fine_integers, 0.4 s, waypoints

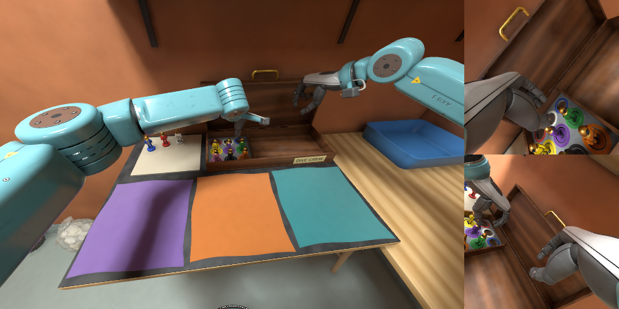R 643 -246 199, 26 15 -95, 83 48 30, 11, tips 15 28 124, 16 65 125, 7 44 74. L 654 -51 108, 19 1 -98, -97 18 -18, 27, tips 15 -26 124, 21 -68 125, 4 -68 125. Base. Head -3 43. Camera 184 -5 427, 73 -4 -68, -5 -100 0
64341,-24638,19914,14780,25702,3909,1067,1493,2836,12406,1552,6451,12504,661,4355,7391,65373,-5093,10822,-19152,22923,-1670,2698,1520,-2572,12420,2078,-6771,12499,439,-6769,12489,0,0,0,-508,7499

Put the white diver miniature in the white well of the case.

64356,-24613,19897,14782,25702,3896,1082,1490,2847,12406,1519,6407,12503,656,4367,7319,66738,10409,11812,-19733,23586,-1059,2685,1550,-2536,12422,2074,-6739,12498,442,-6762,12493,4,0,1,-509,7475
